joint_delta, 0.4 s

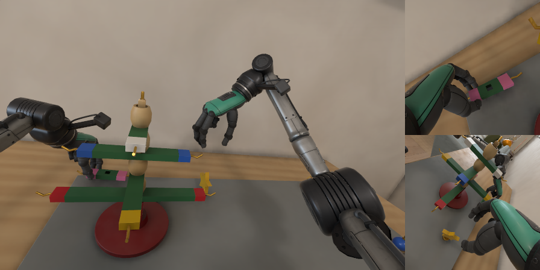R joints 99 43 -31 60 92 -115 -61, 605 -333 192, 0 0 -100, 13 99 0, 51, tips 15 14 125, 24 80 126, 6 80 126, -10 40 66, -22 39 59. L joints 96 0 -50 47 50 -68 20, 749 -57 51, -7 -18 -98, -94 34 0, 23, tips 15 -26 124, 24 -64 125, 6 -65 125, -10 -40 59, -21 -39 54. Torso joints 91. Base. Head -31 5. Camera 243 -48 388, 77 -52 -37, -49 -85 18

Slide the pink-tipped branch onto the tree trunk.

R498500500501500501499500t500500500i500500500r500500500l500500500 L526594533637540387518485t501489497i499506498m500505498r499498497l500498498 B500500500 E500501
